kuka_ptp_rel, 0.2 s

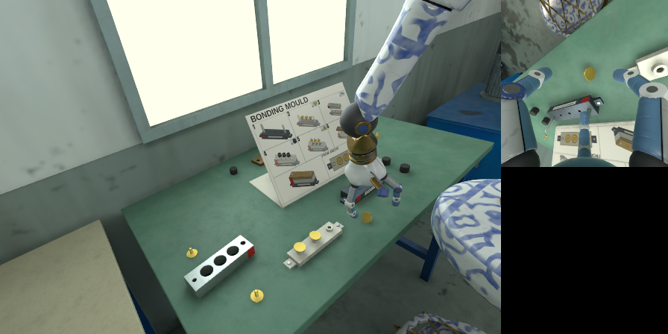R joints -32 28 4 127 -23 36 21, 351 143 895, -1 -25 -97, 83 54 -15, 100, tips 0 -62 147, 49 28 147, -49 28 147. Torso joints 577. Base. Camera 3 649 1375, 76 -39 -52, -51 -85 -12

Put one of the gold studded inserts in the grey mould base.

PTP_REL {A1 -2.94, A2 2.59, A3 0.12, A4 -2.82, A5 -3.50, A6 5.45, A7 -1.74}
GRIP(81.7)
SET_thumb({thumb_x 0.0, thumb_y 5.4, thumb_z 0.0})
SET_index({index_x -6.3, index_y -3.8, index_z -1.0})
SET_middle({middle_x 6.3, middle_y -3.7, middle_z -0.5})
